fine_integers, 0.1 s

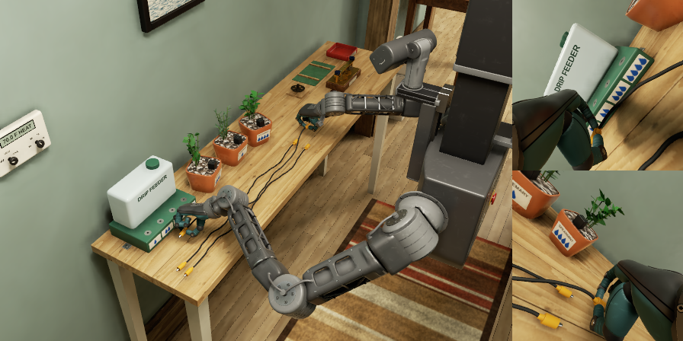R 623 -381 58, 11 -25 -96, 97 -17 15, 1, tips 16 35 105, 20 57 108, 7 45 62, -11 43 55. L 694 312 46, 22 44 -87, -97 0 -24, 3, tips 18 -34 106, 18 -58 108, 7 -45 62, -10 -43 55. Base. Camera -135 1182 1239, 42 -66 -63, -85 -53 -2
62312,-38134,5815,22234,18306,-1091,118,1583,3506,10539,2039,5718,10819,662,4531,6166,-1064,4339,5474,69441,31187,4640,-19211,18156,2065,272,1758,-3396,10647,1823,-5808,10846,656,-4527,6182,-988,-4322,5464,0,0,0

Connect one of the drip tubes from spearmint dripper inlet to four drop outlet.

62801,-37696,7587,23261,17727,570,0,1830,4636,10011,2099,4418,9987,662,4522,6160,-1023,4309,5487,69620,30577,5641,-20674,17026,624,13,1864,-4656,9948,2133,-4518,10031,657,-4486,6167,-986,-4265,5465,0,19,0
